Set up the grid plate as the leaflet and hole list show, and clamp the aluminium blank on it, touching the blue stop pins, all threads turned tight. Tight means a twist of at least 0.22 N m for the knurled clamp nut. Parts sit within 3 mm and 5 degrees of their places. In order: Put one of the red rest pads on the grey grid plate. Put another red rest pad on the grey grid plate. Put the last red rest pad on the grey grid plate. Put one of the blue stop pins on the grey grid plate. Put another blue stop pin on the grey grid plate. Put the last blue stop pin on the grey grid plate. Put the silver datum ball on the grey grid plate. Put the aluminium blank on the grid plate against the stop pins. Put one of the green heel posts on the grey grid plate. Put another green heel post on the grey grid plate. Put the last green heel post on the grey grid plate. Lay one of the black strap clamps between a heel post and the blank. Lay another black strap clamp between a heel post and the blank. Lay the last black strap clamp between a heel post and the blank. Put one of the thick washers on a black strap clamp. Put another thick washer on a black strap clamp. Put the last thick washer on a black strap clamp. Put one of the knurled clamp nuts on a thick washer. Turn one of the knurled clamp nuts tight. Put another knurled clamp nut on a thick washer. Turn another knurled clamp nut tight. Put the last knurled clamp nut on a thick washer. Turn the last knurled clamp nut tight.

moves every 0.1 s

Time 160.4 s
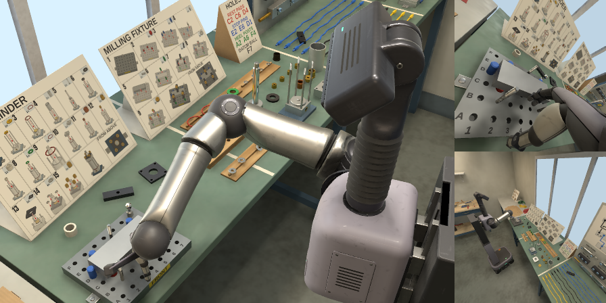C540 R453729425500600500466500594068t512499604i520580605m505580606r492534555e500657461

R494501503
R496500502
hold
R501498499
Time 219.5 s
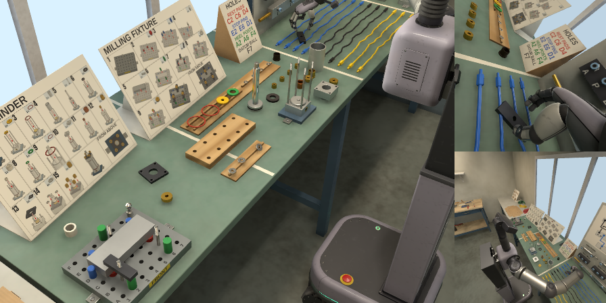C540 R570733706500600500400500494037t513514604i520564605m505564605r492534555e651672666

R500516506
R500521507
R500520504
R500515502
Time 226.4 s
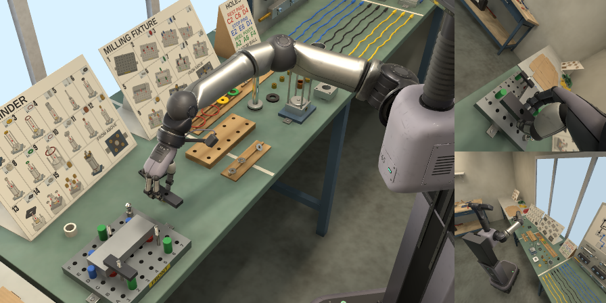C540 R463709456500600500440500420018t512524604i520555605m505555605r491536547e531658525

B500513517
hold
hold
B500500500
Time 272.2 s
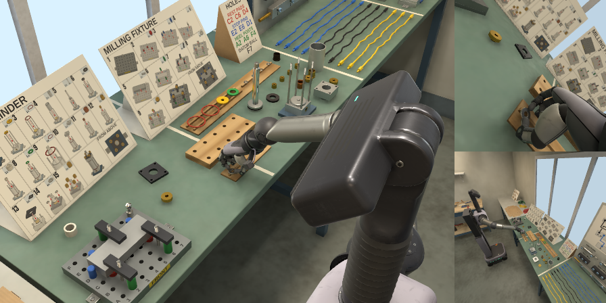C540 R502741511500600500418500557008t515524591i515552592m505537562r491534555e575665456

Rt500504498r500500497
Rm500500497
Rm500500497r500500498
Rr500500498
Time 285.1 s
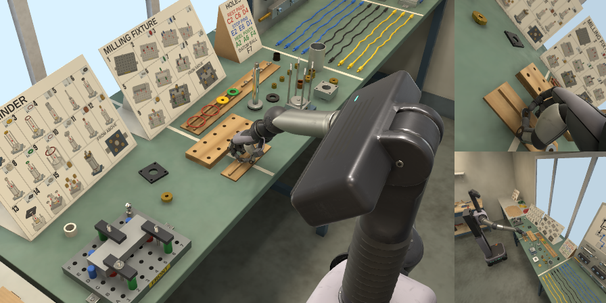C540 R509741522501600500418501557008t514524591i515553592m505536560r491534553e572669457

Rm500500497r500500498
Rr500500498
Rm500500497r500500498
hold
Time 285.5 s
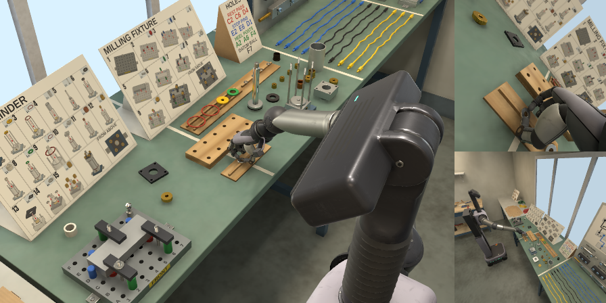C540 R509741522501600500418501557008t515524590i515553592m505536556r491534550e572669457

R499498498t499504499m500500498r500501498
R498495496
R493489489
R486482478500501501500
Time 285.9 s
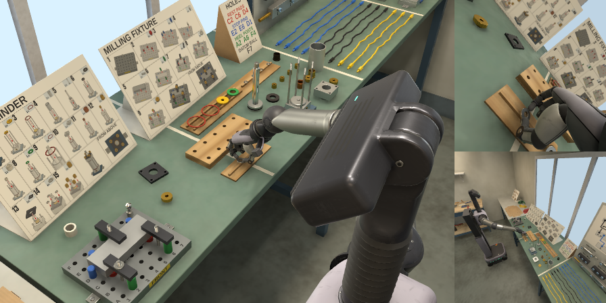C540 R507738520500600500418500558008t514524591i515552592m505536555r491535549e574667457

R478477465500502500500
R470474453500503500500e509474495
R464473445e504474495
R461473441500503500500e499474495
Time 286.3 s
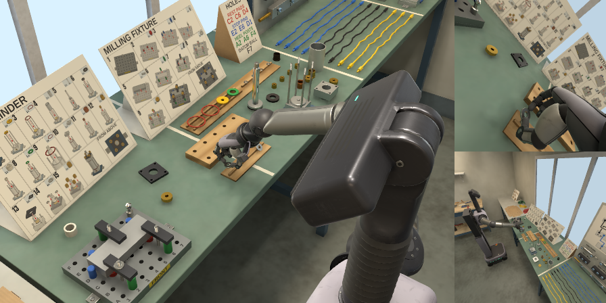C540 R498731506501600500420500559008t514524591i515552592m505536555r491535549e575660456

R460475439500503500500e492474495
R460476438500503500500e486474495
R460479438500503500500e480475495
R460482438499503501500e474475494
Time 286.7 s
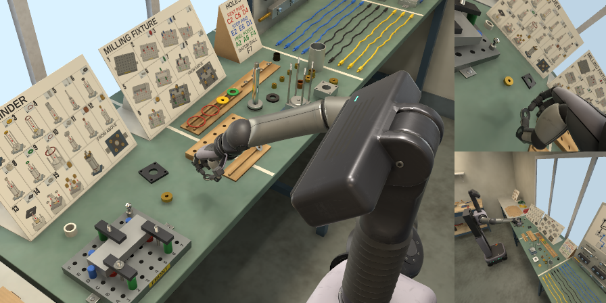C540 R485724485501600501422500562008t514524591i515552592m505536555r491535549e571652454

R459485437499504501500e468478494
R459487437e463479492
R458489436500503500500e458481490
R458490437500503500500e454483487
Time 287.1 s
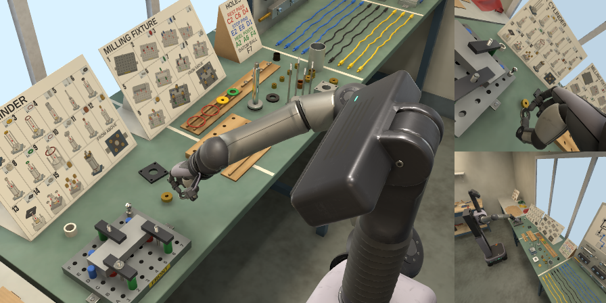C540 R471719465500600500424500565008t514524591i515552592m505536555r491535549e560644451

R461493440500503500500e454486486
R465497446499503500500e457490485
R473501458e465494487
R482504472e475499491
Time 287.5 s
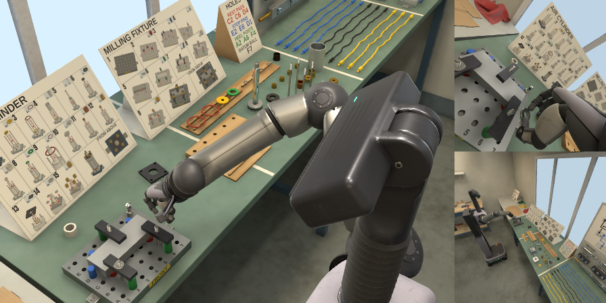C540 R460719448501600500426500567008t514524591i515552592m505536555r491535549e545640446

R491504484
hold
R499501497
hold
hold
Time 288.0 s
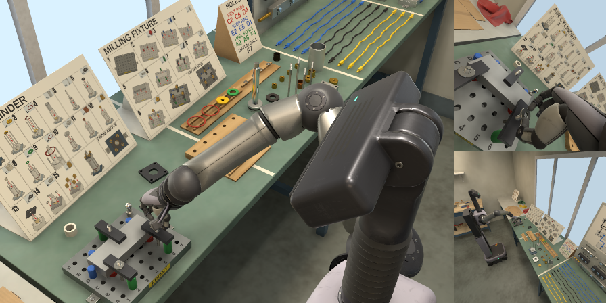C540 R459720445500600499426501567008t514524591i515552592m505536555r491535549e542640445

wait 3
R500499499501501500500
R500499499502501500500
R500500499503501499500
R500501499504500499500
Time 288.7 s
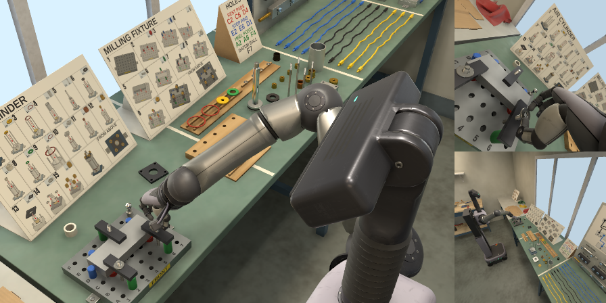C540 R459720446501600501427500568008t514524591i515552592m505536555r491535549e541640445

R500501499504500498500
R500501499
R500502499
R500503499
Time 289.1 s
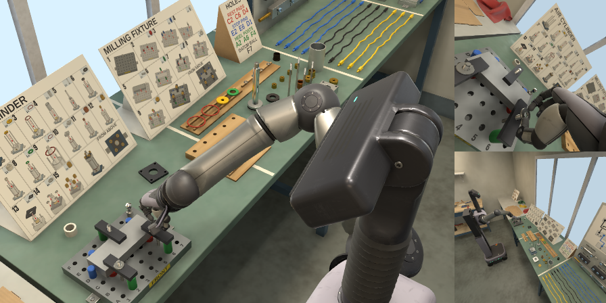C540 R459721446502600504427499568008t514524591i515552592m505536555r491535549e540640444

R500504499
R500505499
R500505499
R500505499
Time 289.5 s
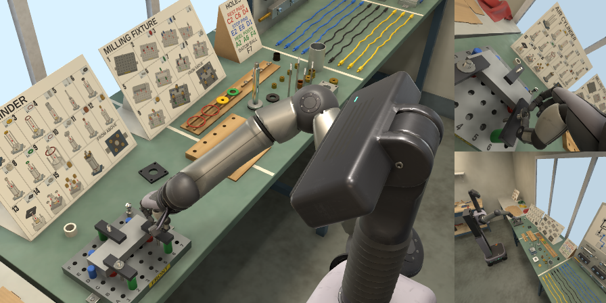C540 R459722446502600505427498568007t514524591i515552592m505536555r491535549e539641444

hold
hold
hold
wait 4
R500501499
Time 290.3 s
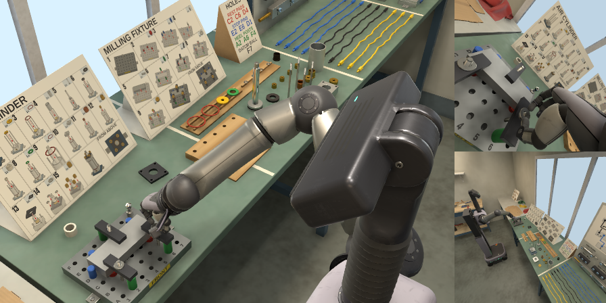C540 R459723446502600505427499568007t514524591i515552592m505536555r491535549e539641444

R500502499
R500505498
R500506499
R500505499
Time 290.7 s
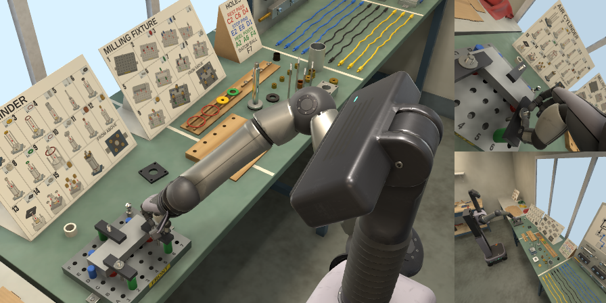C540 R459725446502600504427499568007t514524591i515552592m505536555r491535549e538641444

R500504499m500501499
Rt500501500i500499500m500501500
Rt500499500i500501500m500499500
Rt500497500i500503500m500499501
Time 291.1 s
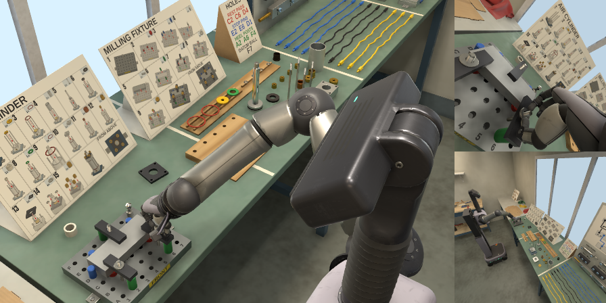C540 R459726446502600504427499568008t514523591i515552592m505537555r491535549e538642444

Rt500495501i500504500
Rt499493501i499509500m500500503r500499502
Rt500496500m500500505r500499504
Rt500498499m500500505r500499505
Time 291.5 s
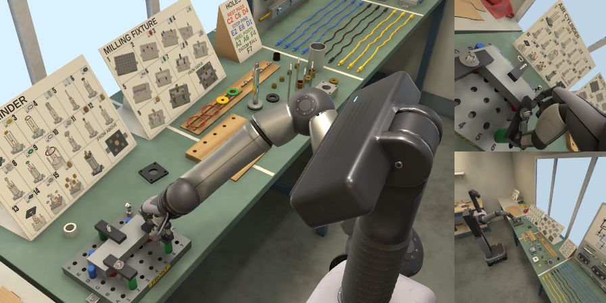C540 R459726446502600505427499568018t514517592i514560592m505536559r491534551e538642444

Rm500500504r500500504
Rr500500503
Rm500501502
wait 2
R501495500
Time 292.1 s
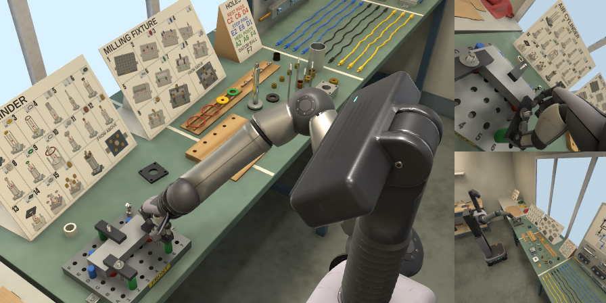C540 R459726446502600505427499568019t514517591i514562592m505537562r491534555e538642444

R504490504500502500500
R512486515500506500500
R521485528500510501500
R531489542499515501500e533501512
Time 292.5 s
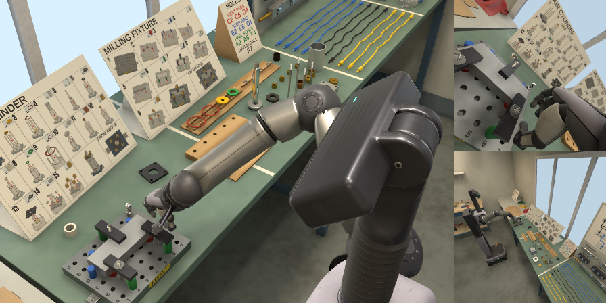C540 R462722450502600504430498572019t514517591i514562592m505537562r491534555e542640445

R539494552498519501500e538505514
R543498559498521501500e539509514
R545499561498522501500e538509511
R545500561499522501500e535510509
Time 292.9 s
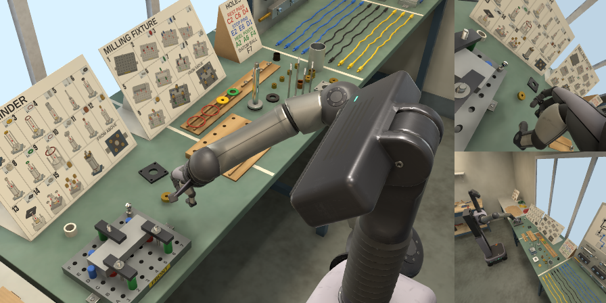C540 R477721472501600501451500587019t514517591i514562592m505537562r491534555e558643450

R545501561499522501500e531511508
R545502561500523501500e527512507
R546503561500523501500
R545505561500523500500
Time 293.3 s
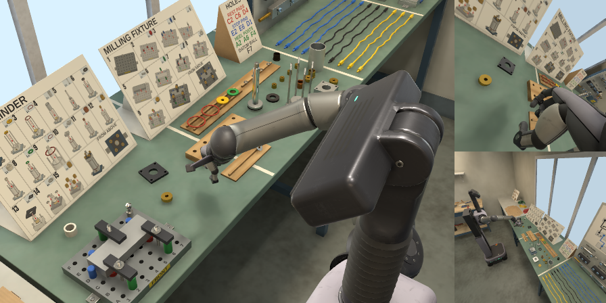C540 R490722490500600500472500596019t514517591i514562592m505537562r491534555e564646452

R545507561500522500500
R545509561501522500500
R545510560501522500500e501515505
R545511560501522499500e496519506
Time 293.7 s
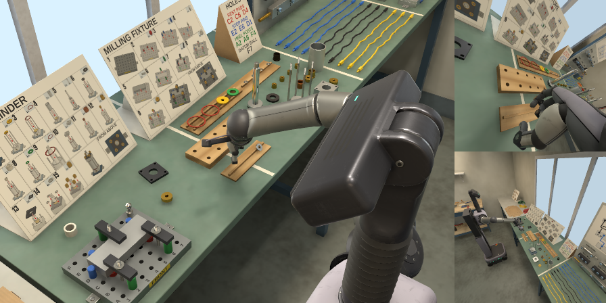C540 R505725511500600500497500600019t514517591i514562592m505537562r491534555e567650454

R544511559500522499500
R540512554500520500500
R534513546501517500500
R524512533501512500500
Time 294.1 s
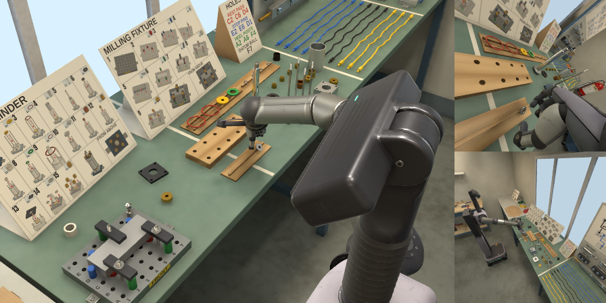C540 R518729530500600499521501598019t514517591i514562592m505537562r491534555e563657456

R515510520501507500500
R507506509
hold
hold
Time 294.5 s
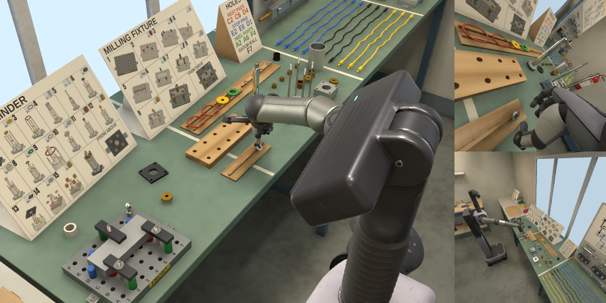C540 R522732535500600500527500596019t514517591i514562592m505537562r491534555e559661456

hold
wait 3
R501500499501502503500
R501501498502504506500
R503503498504507512500
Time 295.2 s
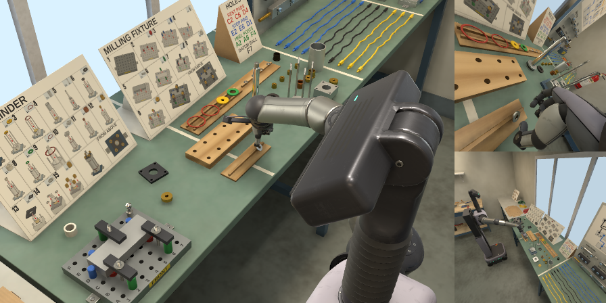C540 R522733535497600501528500596019t514517591i514562592m505537562r491534555e560661456

R505504498507509517500
R506505498509512521500e530502500
R507506497510513524500e533503499
R506507496511514525500e532506498
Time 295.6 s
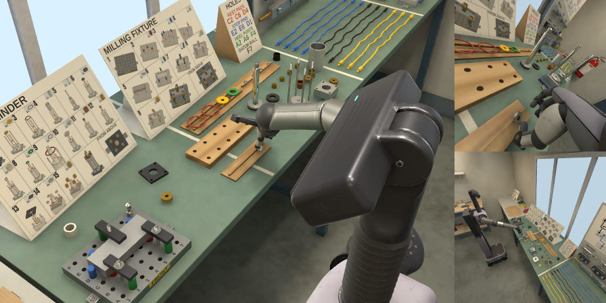C540 R523735536474596513542499591019t514517591i514562592m505537562r491534555e571661456

R505507496512513525500
R504507495513513524500
R503506496512512522500
R503505497510510517500
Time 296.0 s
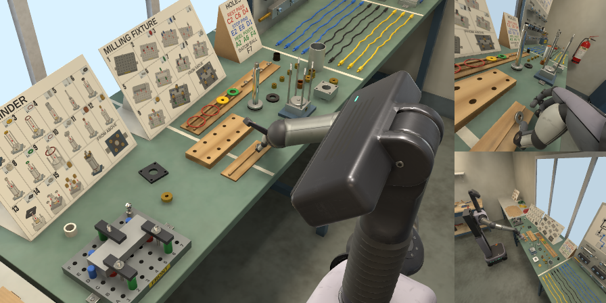C540 R524737535455584529553500585019t514517591i514562592m505537562r491534555e578664456

R502504498508507512500
R501502498505505507500
hold
R500499499
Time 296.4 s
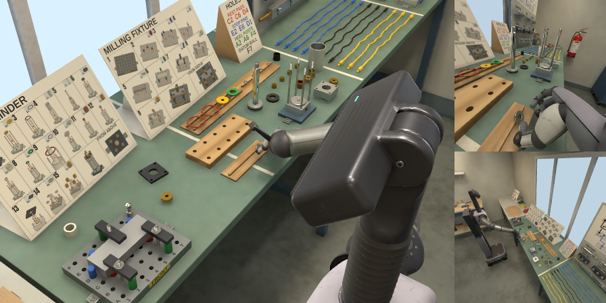C540 R524738535448577537559500581019t514517591i514562592m505537562r491534555e580666455

hold
hold
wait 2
R498501500
R497504501500499500500
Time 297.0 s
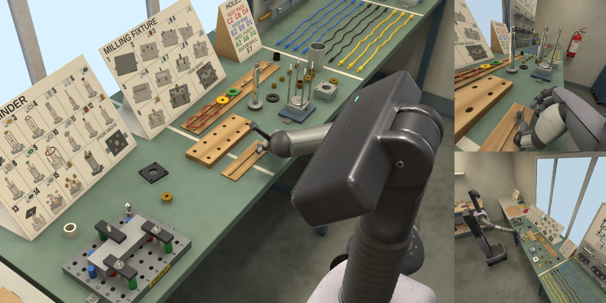C540 R524738535448577538559501580019t514517591i514562592m505537562r491534555e580666455

R495507503
R494509504
R494508503
R495506502
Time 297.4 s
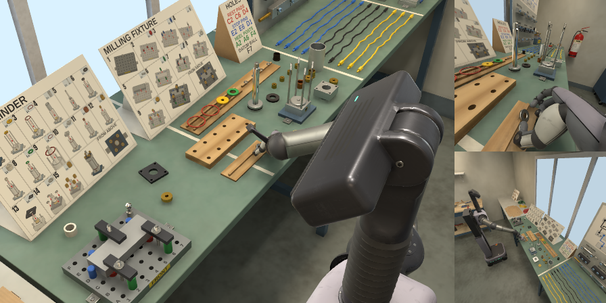C540 R522741537448577537559501581019t514517591i514562592m505537562r491534555e576667456

hold
hold
hold
Rt500505500i500495500
hold
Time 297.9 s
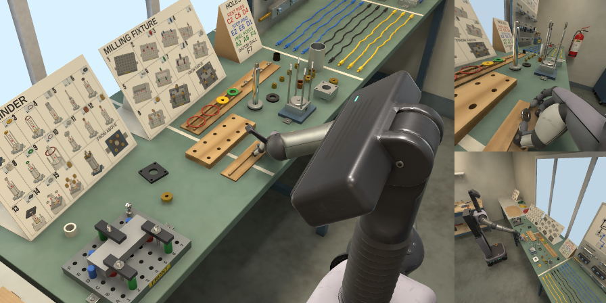C540 R522741537448577537559501581016t514519591i514559592m505537562r491534555e575667457

Rt501505500i501495500
Ri501495500
Ri501495500
Rt500501500
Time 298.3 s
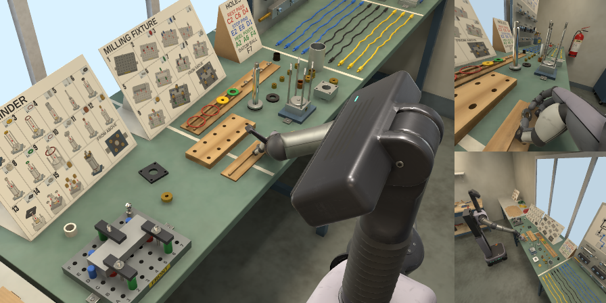C540 R522741537448577537559501581010t515523591i515554592m505537562r491534555e575667457

Rt500502500
Rt500499499i500498499
Rt500502498i500496498m500500498r500500499
Rm500500497r500500497
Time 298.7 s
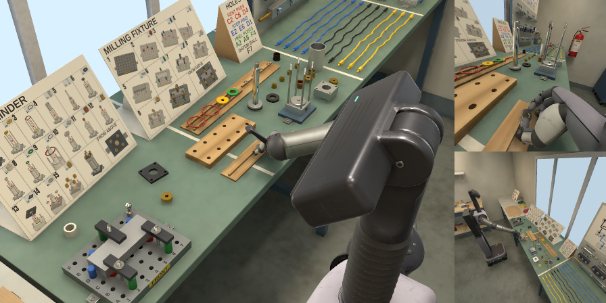C540 R522741537448577537559501581009t515523590i515552591m505537561r491534555e575667457

Rt500504499i501496499
Ri501495498m500500497
Rr500500498
Rm500500497r500500498
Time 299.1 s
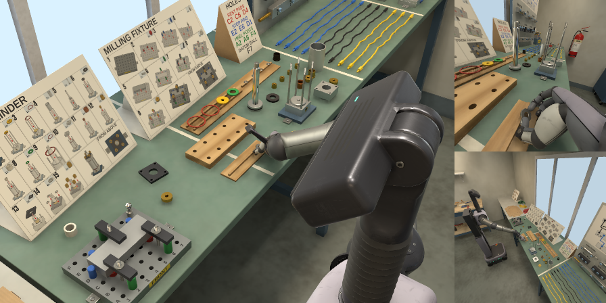C540 R522741537448577537559501581008t515524591i515552592m505537558r491534552e575667456

R500500499r500500498
hold
Rm500500498r500501498
R499498499499500498500
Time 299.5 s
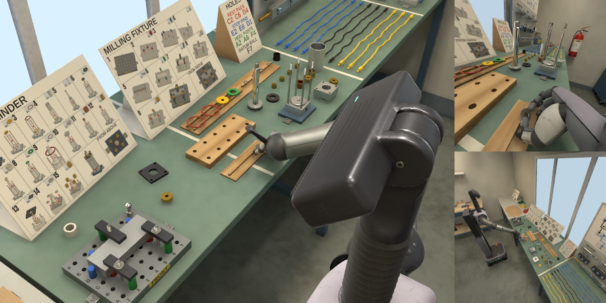C540 R522742537448577537559501581008t515524591i515552592m505537556r491534550e575667457

R499496500496500494500
R498493501491500486500
R498489502485500477500
R496486502480500471500
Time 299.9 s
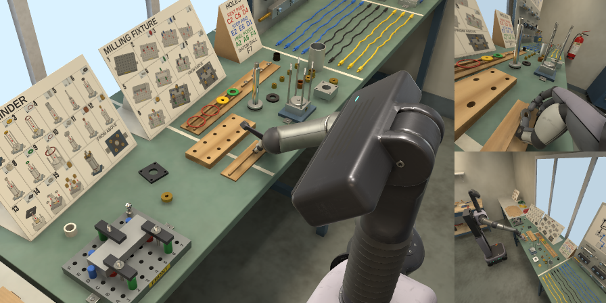C540 R522740537459586531559499581008t515524591i515552592m505537555r491535549e569664457

R494484501476500467500
R486485492476496469500
R475485481480491475500
R465484467486486483500e478492495
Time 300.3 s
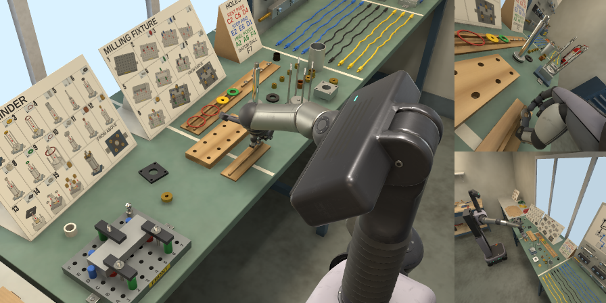C540 R520736536492599507556499583008t515524591i515552592m505537555r491535549e552664456

R456482456493481490500e495480496
R449481448498477495500
R445482444500474498500
R444483442500474500500
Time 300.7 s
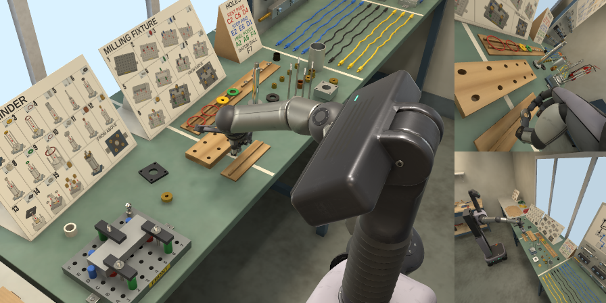C540 R504731520500600500535500594008t515524591i515552592m505537555r491535549e551656454

R444483442500474500500e496477492
R444484442500474500500e492481492
R443484442500473500500e488484491
R443485442499473500500e483486490
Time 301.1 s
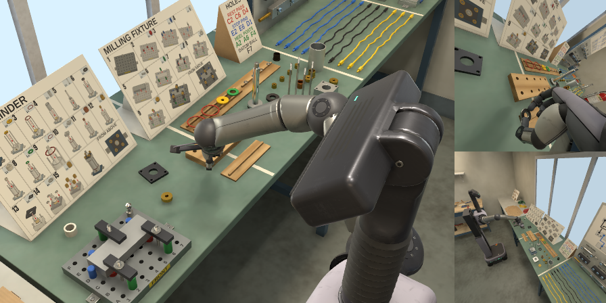C540 R486726501500600501505499600008t515524591i515552592m505537555r491535549e548649451

R443485442499473500500e480488489
R443487442499474500500e477491489
R443489442500474500500e474493488
R443490441500474500500e472496487
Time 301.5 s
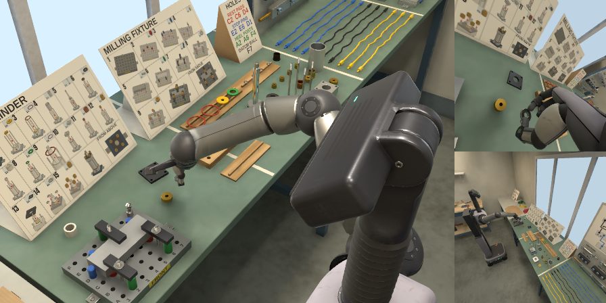C540 R467721482501600500474500597008t515524591i515552592m505537555r491535549e541645447

R442491441500473501500
R442492441500473501500
R442492442500473501500
R445494444500475500500e468506482
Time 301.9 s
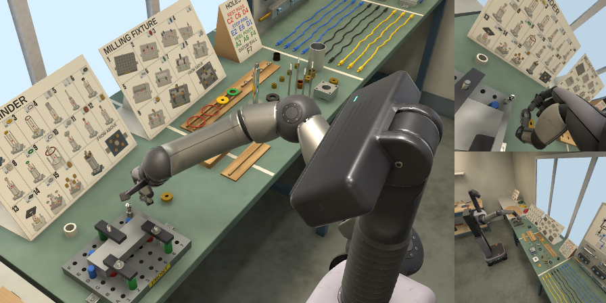C540 R448719462500600500446500584008t515524591i515552592m505537555r491535549e530645441

R450496449500477500500
R460501458500481500500
R474504472500487501500
R486505484500493501500
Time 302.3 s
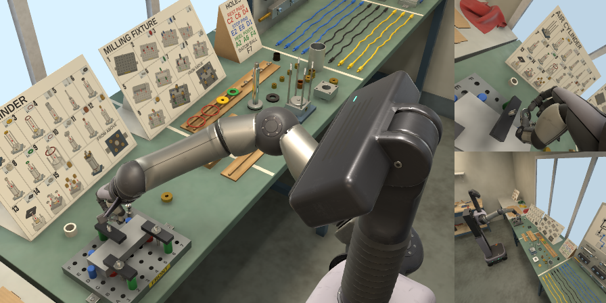C540 R433719448501600500428500569008t515524591i515552592m505537555r491535549e521647436

R494503493
hold
hold
hold
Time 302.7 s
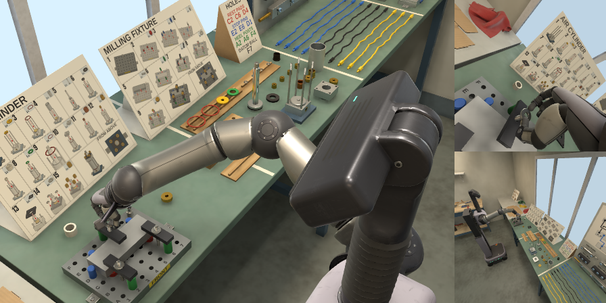C540 R432720446500600500426500568008t515524591i515552592m505537555r491535549e520648435

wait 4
R501500499
R501501499
R501502499
R501503499
R501504499
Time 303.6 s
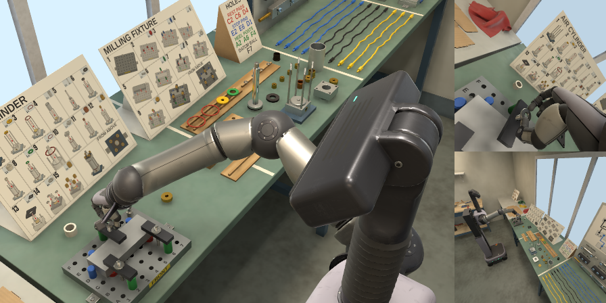C540 R432721446500600500426500568008t515524591i515552592m505537555r491535549e520649435

R501505499
R501505499
R500505499
R500504499
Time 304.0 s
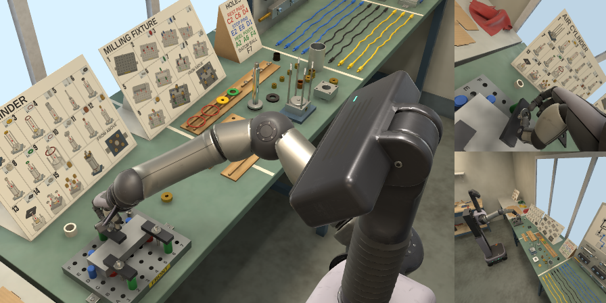C540 R432722446500600500426500568008t515524591i515552592m505537555r491535549e520649435

hold
hold
hold
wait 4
R501500498t499504497i501496498m500500499r500501499
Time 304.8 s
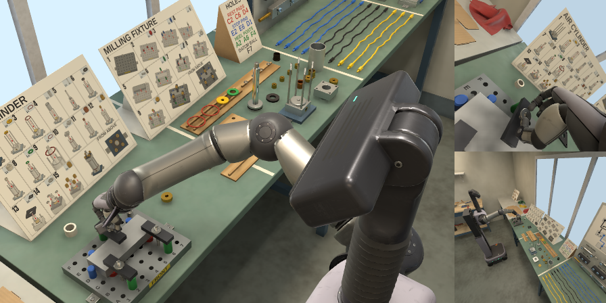C540 R432723446500600500426500568008t515524591i515552592m505537555r491535548e519650435

R501502498
R501504499
R500506499
R500505499
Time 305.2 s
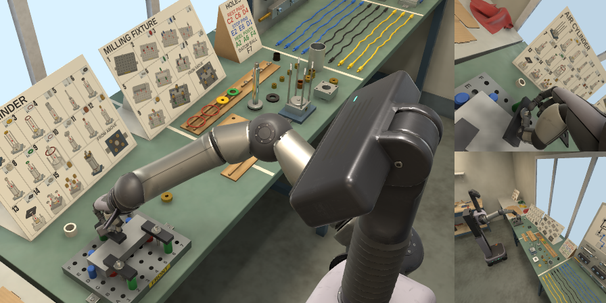C540 R432725446500600500426500568008t514524590i515553592m505537554r491536548e519650435

R500504499t499502499i500496499
Rt500501500i500499500
Rt500499500i500501500
Rt500497500i500502499
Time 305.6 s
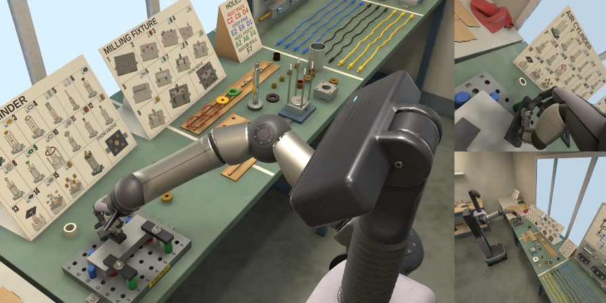C540 R432726446500600500426500568008t514524590i515553592m505537554r491536548e519651435

Rt500496501i500504500
Rt500494500i499508500m500500503r500499503
Rm500500505r500499504
Rm500500505r500499505
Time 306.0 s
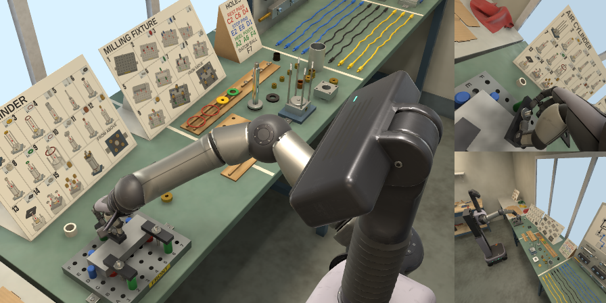C540 R432726446500600500426500568018t514518590i514561592m505537557r491535551e519651435

Rt500499500i499501499m500500505r500499504
Rm500500504r500499504
hold
hold
R500495499
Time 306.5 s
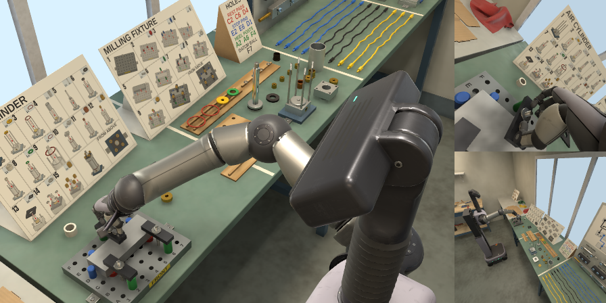C540 R432726446500600500426500568018t514518590i514561591m505537562r492534555e519651435

R500490498
R500482498
R501478498e506493502
R501478499
